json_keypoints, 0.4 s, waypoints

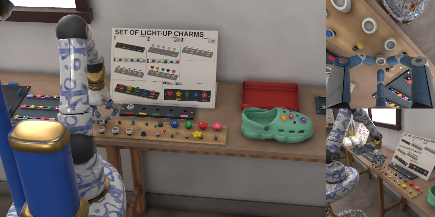R 456 51 23, -1 0 -100, -18 98 1, 30, tips 0 -23 132, 20 12 133, -20 12 132. Base. Camera -1129 -495 1236, 80 15 -58, 16 -99 -4
{"arm": {"points": [457.1, 50.3, 142.8, 460.1, 26.0, 22.7, 451.1, 75.5, 23.0], "thumb": [0.0, -23.2, 132.3], "index": [20.2, 11.7, 132.7], "middle": [-19.7, 11.5, 132.3]}, "base": [0.0, 0.0, 0.000]}

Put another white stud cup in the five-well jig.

{"arm": {"points": [457.0, 50.2, 129.8, 460.1, 26.2, 9.7, 451.2, 75.2, 10.0], "thumb": [0.0, -22.8, 132.4], "index": [20.3, 11.8, 132.6], "middle": [-19.8, 11.6, 132.3]}}
